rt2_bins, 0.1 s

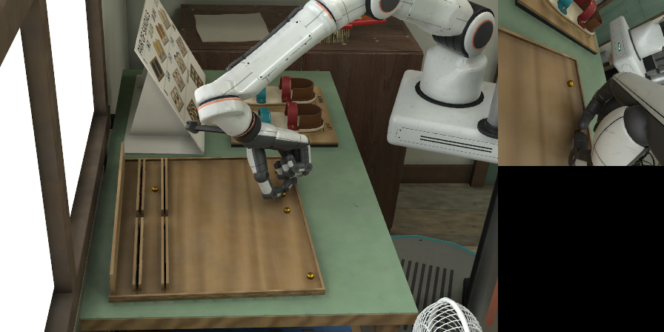R 362 476 11, -35 15 -93, -38 -93 0, 0, tips 24 52 155, 26 79 157, 9 62 97, -14 58 86, -30 57 78. Base. Camera 86 1765 923, 23 -81 -54, -96 -29 4

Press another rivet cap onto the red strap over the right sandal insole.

0 128 127 129 128 128 128 255 128 128 128 128 128 128 128 128 127 128 128 127 128 128 127 128 128 128
